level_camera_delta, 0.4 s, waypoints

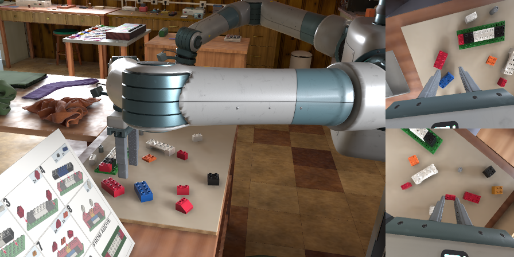R -44 492 1223, -15 99 -5, -30 0 95, 30. L -152 506 879, -1 100 0, 24 0 97, 58. Base. Camera 580, 1 41 91, 100 -3 0

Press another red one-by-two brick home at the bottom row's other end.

R382506410499408500490 L540515467500594500500 B500500500
